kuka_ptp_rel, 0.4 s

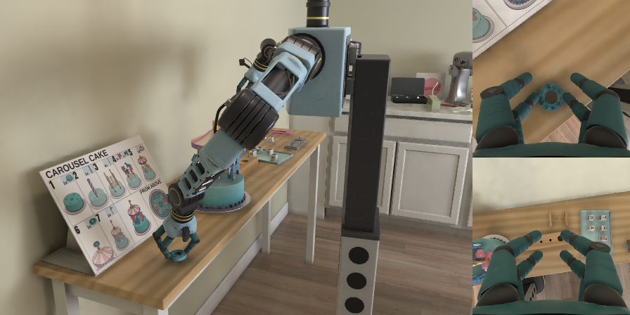R joints 104 116 -103 134 -112 69 -54, 383 -454 1195, 48 -13 -87, -26 -97 0, 27, tips 19 -22 131, 19 21 131, -19 22 131, -19 -22 131. L joints 25 73 -75 102 -113 21 -105, 377 298 897, 32 -34 -89, -72 -69 0, 56, tips 19 36 131, 19 -36 131, -19 -27 133, -19 27 133. Torso joints 910. Base. Camera -85 1294 1483, 27 -92 -29, -96 -28 0

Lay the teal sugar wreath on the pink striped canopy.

R: PTP_REL {A1 0.00, A2 0.00, A3 0.02, A4 0.07, A5 -0.03, A6 0.05, A7 0.07}
R: GRIP(26.9)
L: PTP_REL {A1 -0.01, A2 -5.60, A3 3.15, A4 3.72, A5 -12.03, A6 7.92, A7 12.57}
L: GRIP(56.4)
